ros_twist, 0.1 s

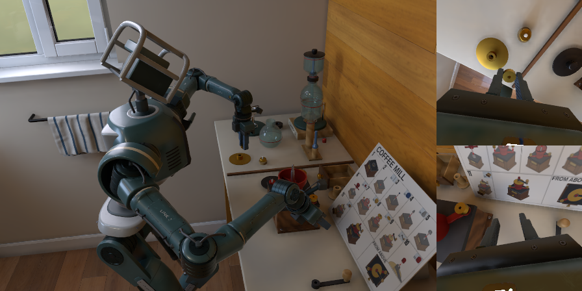R 589 -114 114, 52 38 -77, 60 -80 1, 43. L 301 351 101, -1 0 -100, 55 -84 -1, 26. Base. Camera 485 -1078 933, -17 85 -50, 98 17 -6

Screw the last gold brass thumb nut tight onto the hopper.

right_twist: {linear: {x: 0.000, y: 0.000, z: 0.000}, angular: {x: 0.00, y: 0.00, z: 0.00}}
right_gripper: {position: 0.043}
left_twist: {linear: {x: 0.092, y: -0.202, z: 0.053}, angular: {x: -0.02, y: 0.00, z: 0.26}}
left_gripper: {position: 0.017}
cmd_vel: {linear: {x: 0.000, y: 0.000}, angular: {z: 0.00}}
